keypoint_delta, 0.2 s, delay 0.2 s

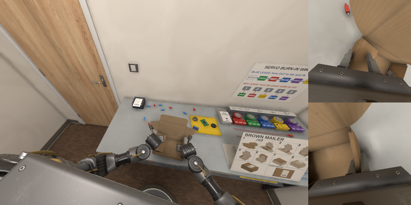R 219 814 305, 11 91 41, 97 0 -25, 8. L 27 758 359, 14 86 50, 98 -18 2, 42. Base. Camera 1641, 0 71 70, 100 0 0

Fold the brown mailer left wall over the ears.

R500500502510500497494500501 L503502504494501499503499498 B500500500
